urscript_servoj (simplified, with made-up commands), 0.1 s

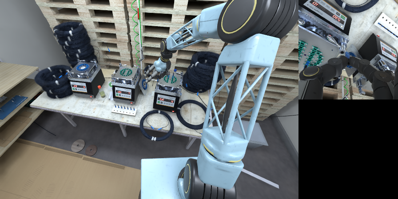R joints 16 29 27 101 -10 40 -91, 762 99 384, 19 15 -97, -26 96 9, 0, tips 0 -12 175, 30 107 171, 0 10 177, -30 95 177. Torso joints 586. Base. Head -2 50. Camera 17 200 989, 65 -2 -76, -4 -100 0
servoj([0.2731, 0.5143, 0.4794, 1.7699, -0.1676, 0.7051, -1.5801])
rq_move(255)
set_thumb([0.000, -0.012, 0.175])
set_index([0.030, 0.107, 0.171])
set_middle([0.000, 0.010, 0.177])
set_ring([-0.030, 0.095, 0.177])
set_torso([0.586])
set_base([0.000, 0.000, 0.0000])
set_head([-0.0364, 0.8650])

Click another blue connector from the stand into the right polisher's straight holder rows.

servoj([0.3572, 0.5595, 0.4895, 1.7116, -0.1534, 0.7128, -1.6709])
set_thumb([0.000, -0.002, 0.171])
set_index([0.030, 0.108, 0.171])
set_middle([0.000, -0.006, 0.170])
set_ring([-0.030, 0.095, 0.176])
set_base([0.000, 0.000, -0.0004])
